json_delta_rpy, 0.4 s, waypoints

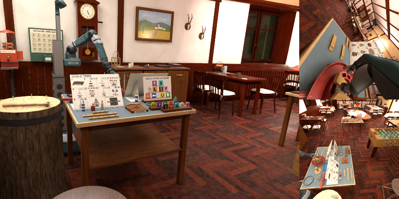R 448 -467 882, -10 -34 -94, 89 -45 7, 20, tips 15 22 124, 15 71 126, 7 44 74. Base. Camera -295 -2692 1311, 45 86 -25, 89 -45 5

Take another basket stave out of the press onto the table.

{"arm": {"position": {"x": 0.1, "y": -0.9, "z": -31.1}, "rotation": {"roll": 0.1, "pitch": -2.1, "yaw": -1.8}, "thumb": {"thumb_x": 0.2, "thumb_y": -0.2, "thumb_z": 0.0}, "index": {"index_x": -0.1, "index_y": 0.2, "index_z": 0.2}, "middle": {"middle_x": 0.0, "middle_y": 0.0, "middle_z": -0.7}}, "base": {"forward": -0.2, "left": 0.0, "turn_left": 0.0}}
